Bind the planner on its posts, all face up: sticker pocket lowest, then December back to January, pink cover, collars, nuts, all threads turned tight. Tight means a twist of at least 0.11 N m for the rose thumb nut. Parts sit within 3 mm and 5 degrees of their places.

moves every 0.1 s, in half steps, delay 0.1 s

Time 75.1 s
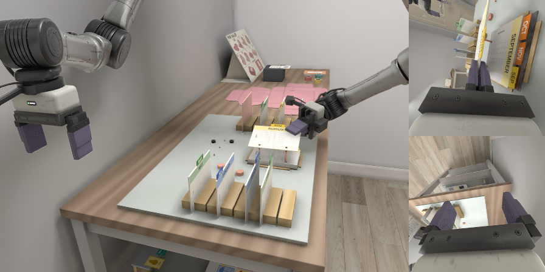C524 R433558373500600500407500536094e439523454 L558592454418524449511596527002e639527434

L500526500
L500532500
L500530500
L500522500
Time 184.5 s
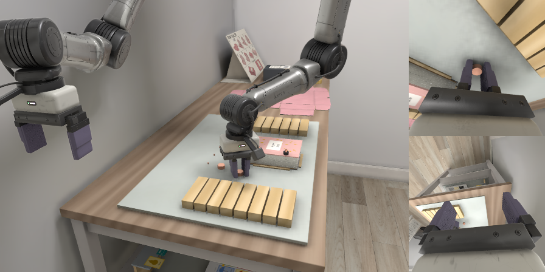C524 R433558373500600500407500536094e439523454 L519610433500600500401500485020e586544476

L512450510500480500500
L520440517500472500500
L529440528500466500500
L539446534500464500500
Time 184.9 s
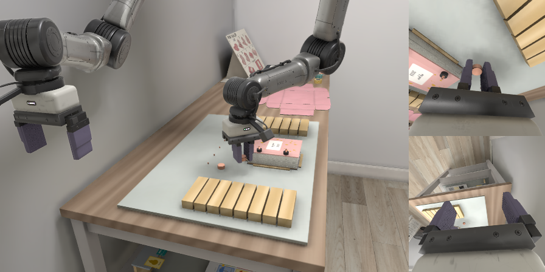C524 R433558373500600500407500536094e439523454 L522599436500600500405499469020e587542483

L544456539499466498500e526476563
L545466538499466498500e525474559
L537478531500468500500e517476552
L527486523500472500500
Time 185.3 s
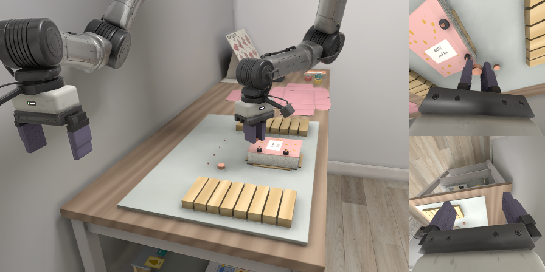C524 R433558373500600500407500536094e439523454 L532590444500600499416500445020e592537497

L516494514500476500500
L508502507500482500500
L502512504500490500500
L500518500
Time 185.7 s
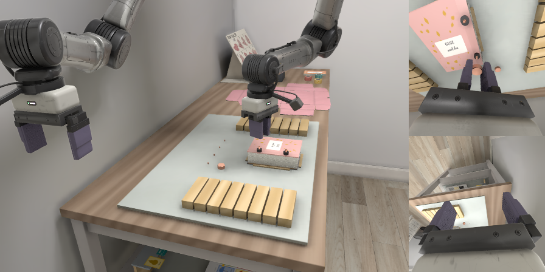C524 R433558373500600500407500536094e439523454 L535589447500600499426500433020e593533504

L500512500
hold
hold
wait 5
L499510498
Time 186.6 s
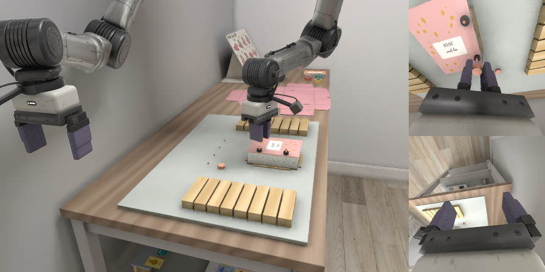C524 R433558373500600500407500536094e439523454 L535591447500600499427500432020e593533504

L501520497
L501520497
L500518500
L500516500
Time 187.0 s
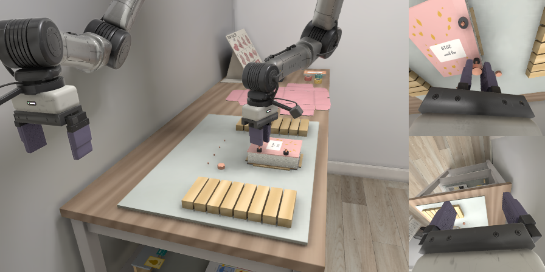C524 R433558373500600500407500536094e439523454 L535594447500600499427500432020e592534504

L500514500
L500512500
L500510500
L500506500
